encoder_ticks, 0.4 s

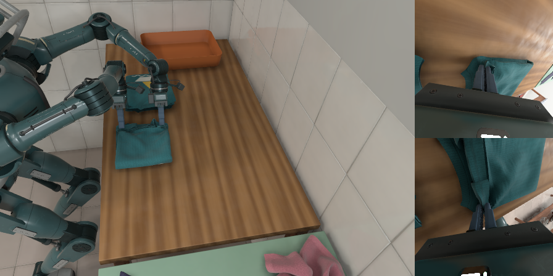R joints 107 -17 -110 76 -69 99 -94, 370 67 30, 0 -46 -89, 0 -89 46, 6. L joints 102 32 -110 85 -58 57 42, 521 65 30, 0 -47 -88, 1 -88 47, 2. Torso joints 251. Base. Camera 480 -864 869, 17 69 -70, 98 -18 6
3265,1855,795,2908,1267,3169,978,6,3206,2408,796,3015,1393,2698,2531,2,251,0,0,2048

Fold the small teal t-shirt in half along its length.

3282,1854,788,2914,1278,3169,972,14,3211,2401,799,3007,1400,2709,2534,14,251,0,0,2048
